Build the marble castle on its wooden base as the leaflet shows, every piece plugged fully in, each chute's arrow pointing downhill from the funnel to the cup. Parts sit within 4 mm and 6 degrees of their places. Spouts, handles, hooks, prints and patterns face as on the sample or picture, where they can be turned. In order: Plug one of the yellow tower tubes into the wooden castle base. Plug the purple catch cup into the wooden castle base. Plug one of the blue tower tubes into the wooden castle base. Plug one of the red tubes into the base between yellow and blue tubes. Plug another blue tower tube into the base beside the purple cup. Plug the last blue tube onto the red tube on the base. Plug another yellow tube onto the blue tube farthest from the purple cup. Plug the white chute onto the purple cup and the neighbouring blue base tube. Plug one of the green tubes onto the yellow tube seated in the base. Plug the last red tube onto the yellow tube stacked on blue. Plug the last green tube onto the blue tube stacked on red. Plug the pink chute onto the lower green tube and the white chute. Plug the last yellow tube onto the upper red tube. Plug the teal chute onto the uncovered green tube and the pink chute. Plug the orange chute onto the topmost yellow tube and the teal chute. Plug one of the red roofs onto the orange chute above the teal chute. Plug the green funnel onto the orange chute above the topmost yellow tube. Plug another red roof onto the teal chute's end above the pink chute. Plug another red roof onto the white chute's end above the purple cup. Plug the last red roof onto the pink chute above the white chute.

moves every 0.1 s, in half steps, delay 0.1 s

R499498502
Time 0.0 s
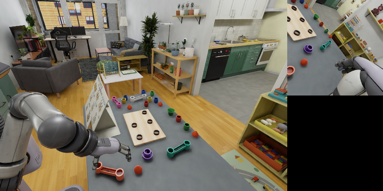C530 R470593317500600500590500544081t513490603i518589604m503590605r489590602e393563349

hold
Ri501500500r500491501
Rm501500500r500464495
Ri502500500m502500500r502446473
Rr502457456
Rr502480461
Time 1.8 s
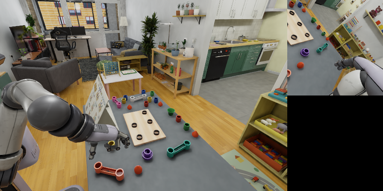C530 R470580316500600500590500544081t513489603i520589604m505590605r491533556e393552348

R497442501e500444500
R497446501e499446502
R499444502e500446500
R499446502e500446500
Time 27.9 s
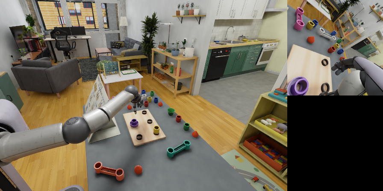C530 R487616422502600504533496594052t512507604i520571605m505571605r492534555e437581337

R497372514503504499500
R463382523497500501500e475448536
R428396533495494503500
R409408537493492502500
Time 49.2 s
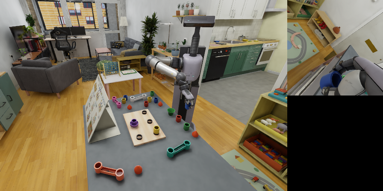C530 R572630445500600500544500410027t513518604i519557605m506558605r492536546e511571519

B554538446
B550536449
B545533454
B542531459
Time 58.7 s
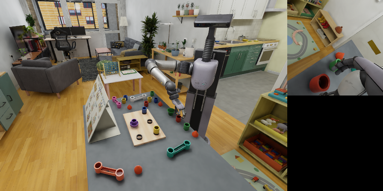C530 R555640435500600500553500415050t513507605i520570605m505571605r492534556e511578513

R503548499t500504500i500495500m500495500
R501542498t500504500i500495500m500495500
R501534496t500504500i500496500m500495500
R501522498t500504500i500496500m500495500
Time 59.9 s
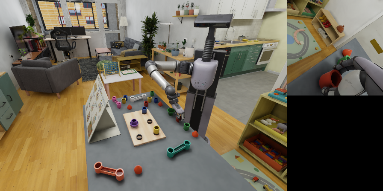C530 R556649436500600501553500415027t513519604i520559605m505558605r492534553e511580512

R420454486500510500500r500500498
R393462485500512500500r500500498e499506580
R377470484500514500500e499512571
R370476484500514500500t501525492r500500498e500514563
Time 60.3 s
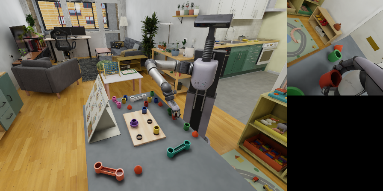C530 R545642434500600500550500413027t513519604i520559605m504558605r492534551e510579516

R368478483500516500500e500512551
R368482483499516502500
R368484483501516503500m501488496r500501498
R377490484499514502500
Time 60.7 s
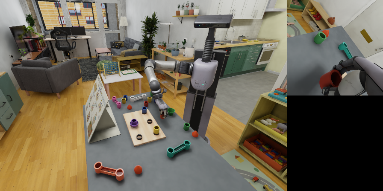C530 R524638431501600500542500409027t512519604i519559605m504558605r492534549e510580519

R398500485500512500500
R426508488500508500500
R458510492r500501499
hold
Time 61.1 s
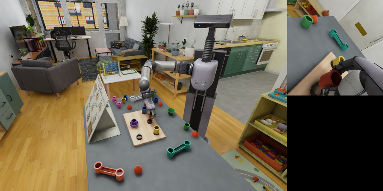C530 R507637429500600500536500407027t512519604i520558605m506558605r492535548e510581517

hold
hold
R503508499498500499500
R504514499
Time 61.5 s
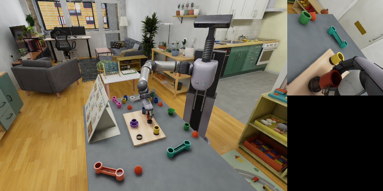C530 R505637429500600500535500406027t512519604i520558605m506558605r492536547e510581516

R504518499497500497500
R503518499
R501522498
R501526498498500499500
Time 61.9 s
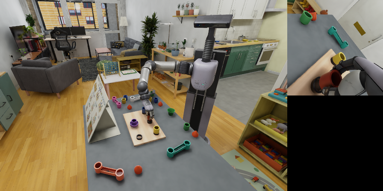C530 R505639429501600498535498406027t512519604i520558605m506558605r492536547e510582517

R501530498
R499530496
R499528496
R499526496
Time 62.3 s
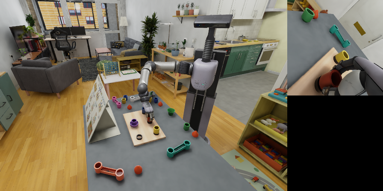C530 R505643430502600497535497406027t512519604i520558605m506558605r492536547e510583517

R499530496
R499532496
hold
Rt504525492r500501500
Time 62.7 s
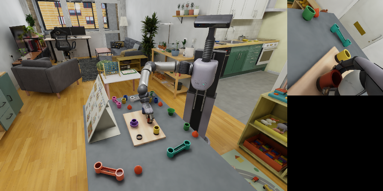C530 R505645430501600496535496406026t511518604i520558605m506557605r492536547e510584517

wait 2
R499516497t502513497i499494499m499494498
R499512497t500501500i500500501m500500501r500499500
R499510497t500499500i500502500m500502500
R501506498t500497500i500502500m501503500
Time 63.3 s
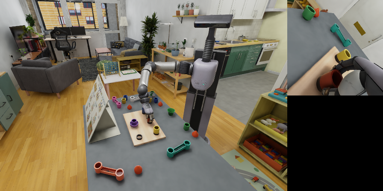C530 R505646429501600497535496406028t511517604i520558605m505557605r492536547e510584516

R503496499t500497500i500503500m500504500
R501488498t501493500i500508500m500509500r500499502
R499466497t501491500i500511500m500511500r500499504
R495446503500504500500t501493500m500509500r500500506
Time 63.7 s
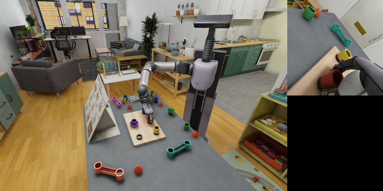C530 R505645430502600497535497406040t512512604i520565605m506565605r492535548e510583517

R481436525502514501500r500499505e504488575
R465440554502528501500r500499504e508496602
R448462580502538501500r500499503e514510623
R441484594503544499500
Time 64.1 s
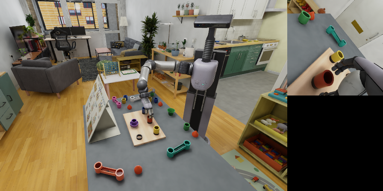C530 R502635435501600497526497404052t512507604i520571605m506571605r492534554e510581526

R438502597503546499500
R437508599502546501500
R437510599502546501500
R437508599502548501500
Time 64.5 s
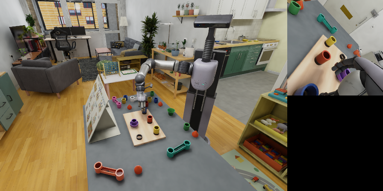C530 R493634449501600498504498400052t512506604i520571605m506571605r492534555e512583538

R437510599503548499500
R437510599502548501500
R437510599502546501500
R437508599502546501500
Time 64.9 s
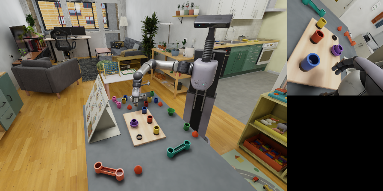C530 R480635468500600498474498403052t512506604i520571605m506571605r492534555e519589555

R437508599503546499500
R437508599503548499500
R437508599503548499500
R437508599502548501500
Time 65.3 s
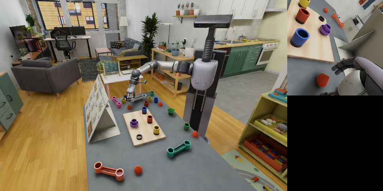C530 R471636482500600499453499412052t512506604i520571605m506571605r492534555e523592561

R438508597502546501500
R438512595502546501500
R447520581503540499500
R459526564503530499500
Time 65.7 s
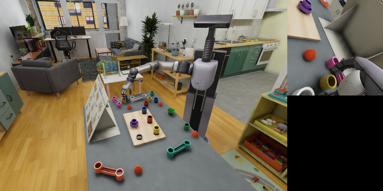C530 R460637499500600499431499427052t512506604i520571605m506571605r492534555e527595566

R476524539502518501500
hold
hold
hold
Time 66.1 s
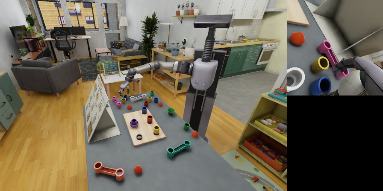C530 R454640508500600500422500438052t512506604i520571605m506571605r492534555e529596568

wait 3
R502500494
hold
hold
R505512497501500498500t500506500i500495500m500495500
R507526498
R508538501i500495500m500495500
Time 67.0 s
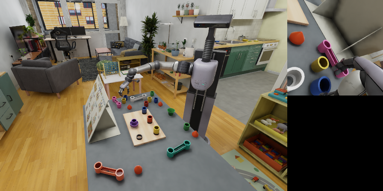C530 R454640508500600500422500438051t512507604i520571605m506570605r492534555e529596568

R506544500t500504500i500495500m500495500
R505538497t500504500i500495500m500495500
R503530497t500504500i500495500m500495500
R502518494t500504500i500495500m500495500
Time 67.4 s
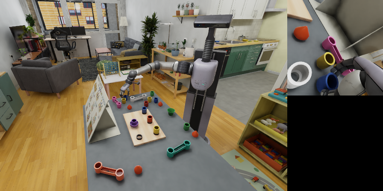C530 R455647508501600500422500438038t512514604i520564605m506564605r492534555e529596568

R501510496t500504500i500495500m500495500
Rt500499500i500495500m499500500
Ri500497500m500501500
Rt501510498i499497499m500495498r500500499
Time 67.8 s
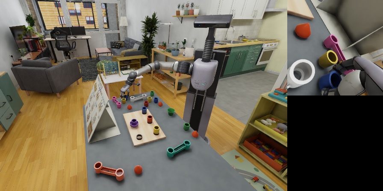C530 R455648508500600500422500438031t512515605i520559605m506560605r492534555e529596568

Rt502521495i499494498m500490497r500500498
R502486494t501512498i499496499m500494498r500500497
R502458494t500512498i499495499m499493498
R507428479t500514497i499493498m499491497r500500498
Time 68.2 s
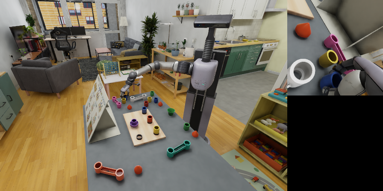C530 R455648508501600500422500438027t513519604i520557605m506559605r492534553e529596568

R513408454t501515496r500500498
R522410421t501517496i500491498m500489497r500500498
R528426391r500500498
R533448372i499492498r500500498
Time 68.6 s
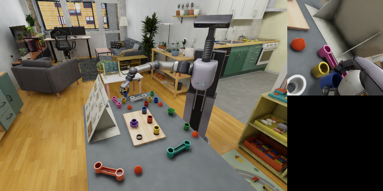C530 R457635503500600500422500438026t513518604i520556605m505559605r492534551e528595567

R536466362
R537478358
R538484357i499493498r500501499
R538488357
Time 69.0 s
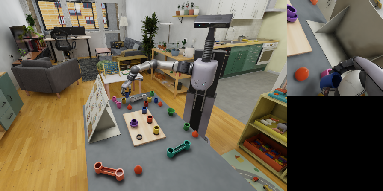C530 R463628482500600500422500438026t513518604i520555605m505558605r492534549e520589557

R538494357t501519495r500501499
R538498357t501518496r500501499
R536502356
R536504356r500501499
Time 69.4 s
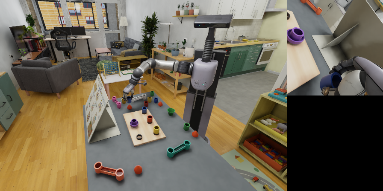C530 R469626460501600500422501438026t513518604i520555605m505558605r492535548e513583541

R536510356e486486409
R538514357e492492404
R537518358e498498404
R537520358t501520495i499492498m500489496
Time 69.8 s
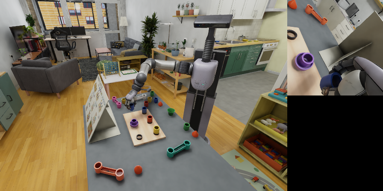C530 R477627434501600501422501438026t513518604i520555605m505558605r492536547e511579515

R535524358t501518495i499493498m500490496
R535528358499500502500t501520495i499492498m500489496
R533532357t501522493i499491497m500488495
R529534369t501525492i498489497m499486495
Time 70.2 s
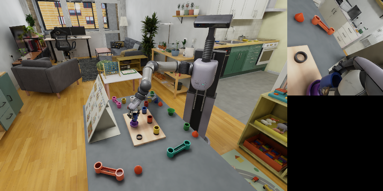C530 R482630414501600500422501438026t513518604i520555605m505558605r492536547e514579498

R523538387i498490497
R515534418
R506522451t502524492
Rt502521494i499491497m500488495
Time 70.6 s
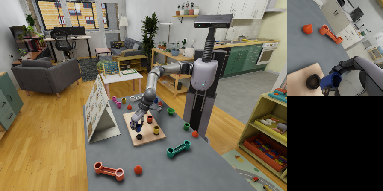C530 R488636396500600501422501438025t512519604i519555605m504558605r492536547e523583479

Rt501517496i499493498m501489496
hold
hold
R496504492m499490496
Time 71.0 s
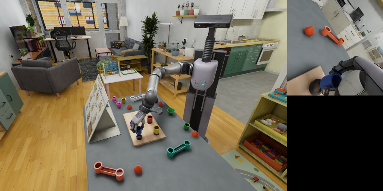C530 R488636394500600500422500438026t512518604i520555605m506558605r492536547e525584477

hold
R494504494
hold
R494504494
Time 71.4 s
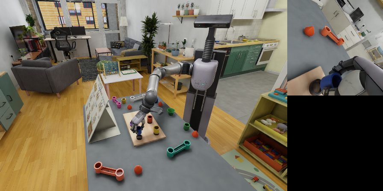C530 R488637394500600500422500438026t512518604i519555605m505558605r492536547e525584477

hold
hold
R498514493504500501500e480502529
R503524492505500504500
R503532492
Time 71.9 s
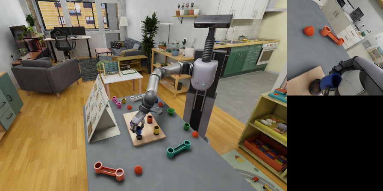C530 R488637394500600500422500438026t512518604i519555605m505558605r492536547e525584477

R501534492504500501500
R499532491
R497530491
R497528491
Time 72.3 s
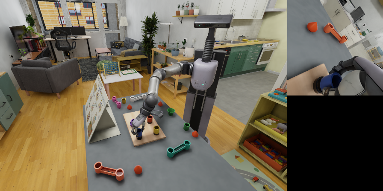C530 R488642394499600502422501438026t512518604i519555605m505558605r492536547e526587476

R496530494t502519495
R493534496t502522494i499492498m500489497
R491536497t501524492i499491497m500488496
R491534497t501525492i499490497m500487496
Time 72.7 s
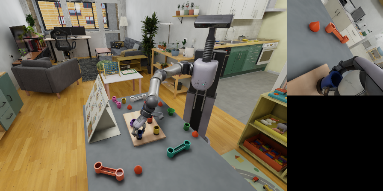C530 R489644393499600502422500438025t514519604i520555605m505558605r492536547e526589475

Rt499523492m500486495
hold
hold
R491514497
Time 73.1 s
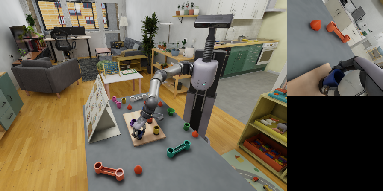C530 R489646393499600502422500438024t515520604i520554605m505558605r492536547e527589475

R492510497t497523493
R492500497
R492490497
R491478497
R492468497
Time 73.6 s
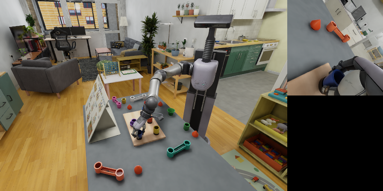C530 R489645394499600503422501438025t514520604i520555605m505559605r492536547e526588475

R496470494
hold
hold
Rt501516496i499496499m500488496
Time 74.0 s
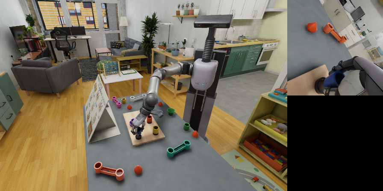C530 R488640394499600502422501438024t510520604i520554605m505559605r492536547e526586476

R496504492
hold
hold
R495506496485500499500
R494508498474500496500
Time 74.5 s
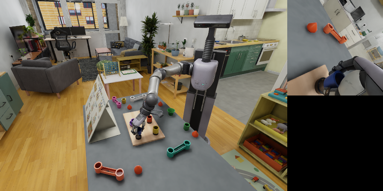C530 R489640394499600502422501438025t510519604i520554605m505559605r492536547e526586476

R494510500468500495500e446498585
R496510499472500495500e455504578
R497516497482500496500
R497524495
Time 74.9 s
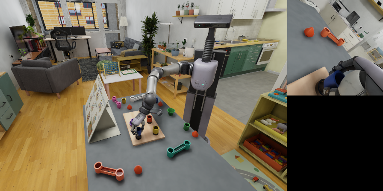C530 R488641394501599488422493438025t510519604i520554605m505559605r492536547e521586483

R498528493t503517496
R497530495
R497528495
R497528495
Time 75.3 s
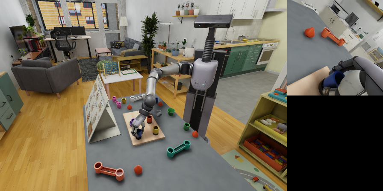C530 R488644394502599484422492439025t512519604i520554605m505559605r492536547e520588484

R497532495t501519495i499494498m500487495
R497534495t501521494i499492498m500486495
R497530495t501523493i499491497m500485494
hold
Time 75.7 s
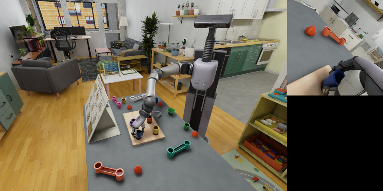C530 R488647394502599483421491439025t512519604i520554605m505559605r492536547e520589484

hold
hold
hold
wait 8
R496518494t501516496i499495499m499490497
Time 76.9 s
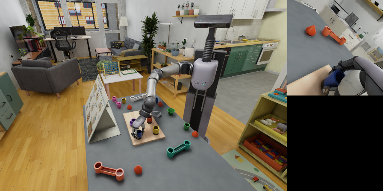C530 R488647394502599483421491439024t512519604i520554604m506559605r492536547e520590483

R496514494t500504500i500499500m500497500
R496510494t500499500i500501500m500501500
R496508494t500498500i500502500m500502500
R497504495t500497500i500504500m500504500
R497494495t499496500i500507500m500505500r500500501
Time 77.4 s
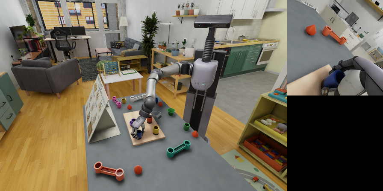C530 R488647394502599484421492439029t513516604i520556605m505561605r492536547e520589484

R497470495t500488500i500514501m500510500r500497503
R500442500502498501500t500492500r500497506
R510422527502490501500i500509500m500506500r500499507e462454580
R520420560504482501500r500500505e452454617
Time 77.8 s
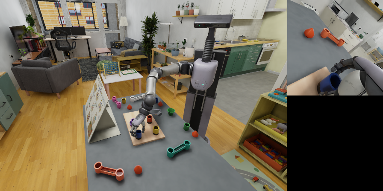C530 R489639395502599484422492438050t513507604i520570606m506571605r492533552e519585486

R532438593504472501500e447464651
R540462615506466500500r500500501e455478673
R545488625506462500500r500500501
R547504630506460500500
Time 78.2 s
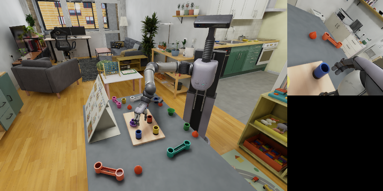C530 R494631413504599487434493425052t513507604i520572605m506571605r492534555e512581506

R547512630506460502500
R549514630508458503500
R549514630508458503500
R549514630508458503500
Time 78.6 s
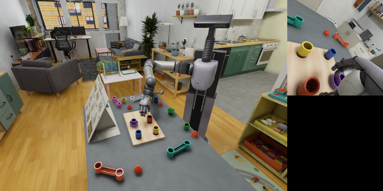C530 R500632432504599491450494414052t513507604i520572605m506571605r492534555e510582524

R548516632508460503500
R549516630506460502500
R549516630506460502500
R549514630506458502500e596550648
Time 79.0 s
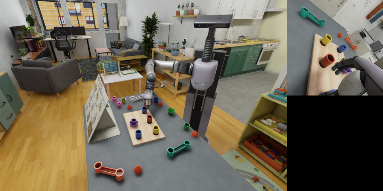C530 R507634455504600495471496405052t513507604i520572605m506571605r492534555e515586546

R549514630505458504500
R549514630505458504500
R549518630504460506500
R546522627505460504500
